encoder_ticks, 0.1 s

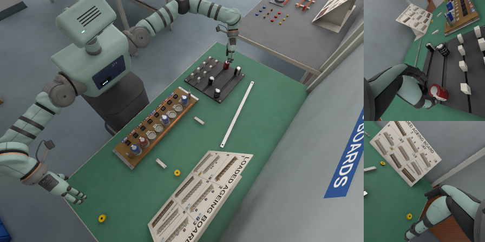R joints 36 86 20 109 119 -115 64, 501 -420 231, 0 0 -100, 100 0 0, 81, tips 13 -10 103, 18 89 104, 3 90 105. L joints 46 103 -41 69 164 -79 -48, 509 555 92, 0 0 -100, -71 70 0, 43, tips 12 -12 104, 20 -67 105, 5 -67 105. Torso joints 121. Base. Camera 835 -226 832, -32 34 -89, 77 64 -3
2459,3026,2278,3284,3402,737,2771,81,13,-10,103,18,89,104,3,90,105,2576,3221,1584,2838,3913,1153,1502,43,12,-12,104,20,-67,105,5,-67,105,121,0,0,2048

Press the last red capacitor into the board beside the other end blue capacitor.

2459,3026,2279,3284,3402,737,2771,81,13,-10,103,18,89,104,3,90,105,2575,3222,1584,2842,3912,1157,1502,43,12,-11,104,20,-67,105,5,-68,105,121,0,0,2048
